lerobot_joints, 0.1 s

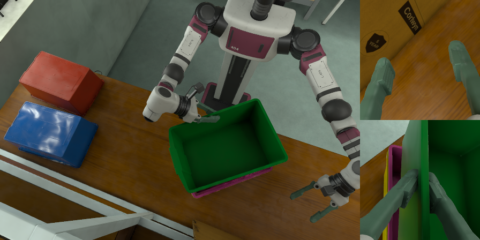R joints 75 21 48 -91 112 -82, 505 -31 1214, -23 83 -51, 87 41 27, 2. L joints 71 48 29 -117 80 -55, 677 341 1145, 63 -38 -68, -56 -83 -6, 70. Torso joints 759. Camera 819 -23 1953, -33 -15 -93, -36 93 -2
{"right_j1.pos": 75.1, "right_j2.pos": 21.4, "right_j3.pos": 48.5, "right_j4.pos": -91.5, "right_j5.pos": 111.9, "right_j6.pos": -82.3, "right_grip.pos": 2, "left_j1.pos": 70.8, "left_j2.pos": 48.1, "left_j3.pos": 29.2, "left_j4.pos": -117.0, "left_j5.pos": 79.6, "left_j6.pos": -54.8, "left_grip.pos": 70, "t1.pos": 759.4}

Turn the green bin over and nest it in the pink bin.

{"right_j1.pos": 75.4, "right_j2.pos": 19.7, "right_j3.pos": 50.3, "right_j4.pos": -97.0, "right_j5.pos": 111.8, "right_j6.pos": -83.1, "right_grip.pos": 0, "left_j1.pos": 70.5, "left_j2.pos": 48.1, "left_j3.pos": 30.1, "left_j4.pos": -116.9, "left_j5.pos": 79.8, "left_j6.pos": -54.3, "left_grip.pos": 70, "t1.pos": 759.5}
